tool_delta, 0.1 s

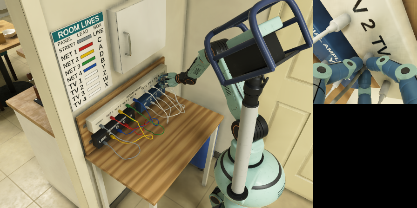R 21 991 1399, -70 50 51, 31 -43 85, 7, tips 0 -12 146, 9 5 146, -11 6 146. Base. Camera 1200, 0 64 76, 100 1 0

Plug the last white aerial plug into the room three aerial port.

R500501500500500500493t500506497i496495497m505497497 B500500500
